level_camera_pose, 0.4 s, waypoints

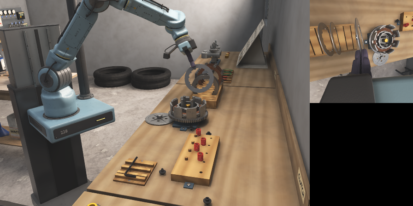R 143 274 1160, 34 86 -38, -22 -32 -92, 1. Base. Camera 460, -2 35 94, 100 5 0
R536569540534586462478468408001 B500500500

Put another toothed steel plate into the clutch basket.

R529567530534567434492432427000
